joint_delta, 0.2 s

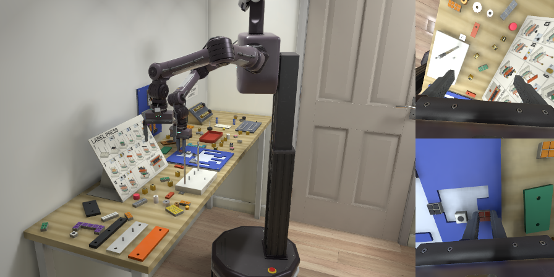R joints 65 13 -103 76 -66 -19 81, 429 -23 27, 0 0 -100, 94 -34 0, 20. L joints 117 61 -133 98 -69 10 34, 474 375 231, 0 0 -100, 100 0 0, 110. Torso joints 899. Base. Camera 224 1854 766, 3 -94 -34, -100 -3 1

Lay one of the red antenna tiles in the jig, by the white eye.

R499499500499501500499514 B500500500
